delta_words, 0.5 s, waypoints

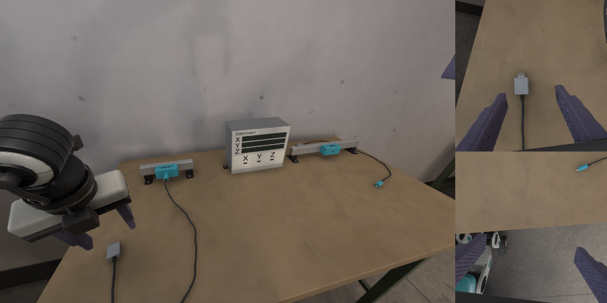R 410 20 268, 0 100 0, 100 0 0, 128. L -257 334 214, -17 95 25, 82 -1 57, 70. Base. Head 0 31. Camera 435, 0 51 86, 100 0 0

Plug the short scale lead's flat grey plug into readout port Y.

R right 0 tipaway 0 L left 12 down 30 near 15 ccw 3
